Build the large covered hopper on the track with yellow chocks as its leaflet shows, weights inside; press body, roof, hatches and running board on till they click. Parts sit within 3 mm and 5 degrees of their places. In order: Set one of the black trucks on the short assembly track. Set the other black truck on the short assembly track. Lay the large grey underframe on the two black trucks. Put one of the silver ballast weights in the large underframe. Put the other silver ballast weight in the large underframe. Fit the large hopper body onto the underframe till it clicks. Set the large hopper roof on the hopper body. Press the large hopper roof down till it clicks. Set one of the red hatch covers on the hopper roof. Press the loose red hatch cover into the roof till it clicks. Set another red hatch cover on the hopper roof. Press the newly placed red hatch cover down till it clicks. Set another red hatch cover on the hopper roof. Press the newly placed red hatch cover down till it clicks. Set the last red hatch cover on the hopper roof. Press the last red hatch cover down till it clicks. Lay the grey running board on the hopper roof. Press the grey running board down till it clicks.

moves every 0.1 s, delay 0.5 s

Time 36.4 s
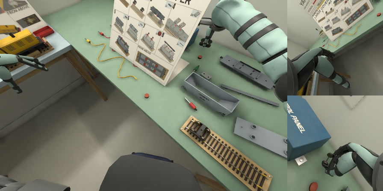C560 R572585375501600504545496589041t513511604i518564605m503565605e589554283 L403564306500600500459500409080t513510603i518411604m503410605e365561231

R509497483501490499500
R507496483501490499500
R505495482501489500500
R503495481501489500500
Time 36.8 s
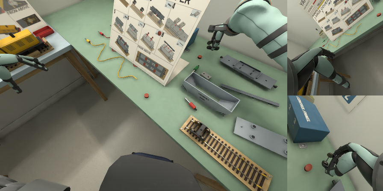C560 R576583366501600508528492596041t513511604i518564605m503565605e603555274 L403564306500600500459500409080t513510603i518411604m503410605e365561231

R500495482501489499500
R496495482501488499500
R494495481501487499500
R492495481501486499500
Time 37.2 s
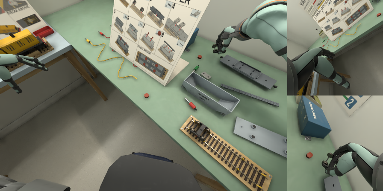C560 R581582358501599510510490599041t513511604i518564605m503565605e613556265 L403564306500600500459500409080t513510603i518411604m503410605e365561231

R490495482500486498500
R489495482501486498500
R489496483501485498500
R490496484501485498500
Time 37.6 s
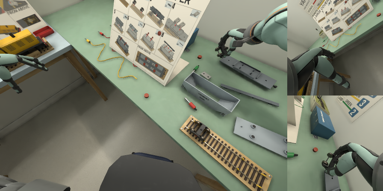C560 R580580350501599513492487599041t513511604i518564605m503565605e619555258 L403564306500600500459500409080t513510603i518411604m503410605e365561232

R490496484501485498500
R491496485500485498500
R491496486500485498500
R492497487501486498500
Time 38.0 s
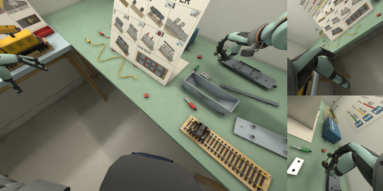C560 R576579344501599514473486595041t513511604i518564605m503565605e621555254 L403564306500600500459500409080t513510603i518411604m503410605e365561232

R493497487501487498500
R493496487500487498500
R494496487500488498500
R494497488500488498500
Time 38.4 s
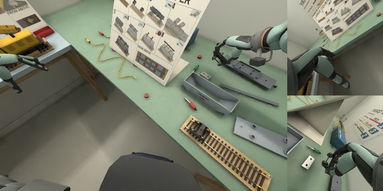C560 R571578336501599516449487585041t513511604i518564605m503565605e623554251 L403564306500600500459500409080t513510603i518411604m503410605e365561232

R494497488500488498500
R494496488501489499500
R495496488501489499500
R495497489500489498500
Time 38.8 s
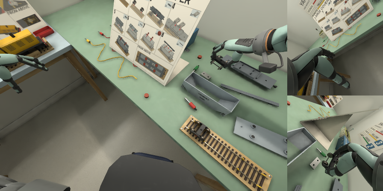C560 R568577332501598518434488574041t513511604i518564605m503565605e624554249 L403564306500600500459500409080t513510603i518411604m503410605e365561232

R495496490500490498500
R496497492500493499500
R498498496500497499500
hold
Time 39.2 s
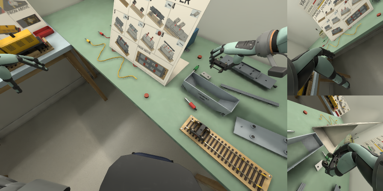C560 R565576326501598519420489560041t513511604i518564605m503565605e625554248 L403564306500600500459500409080t513510603i518411604m503410605e365561232

hold
hold
hold
hold
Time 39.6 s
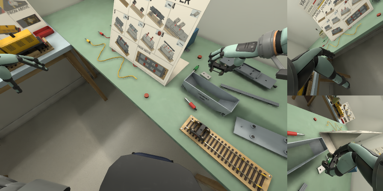C560 R563575323501598520413491549041t513511604i518564605m503565605e625553248 L403564306500600500459500409080t513510603i518411604m503410605e365561232

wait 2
R498498495500495499500
R495497491500491498500
R493496490501490498500
R493496489501490498500
R493496488500489498500
R493495487500488498500
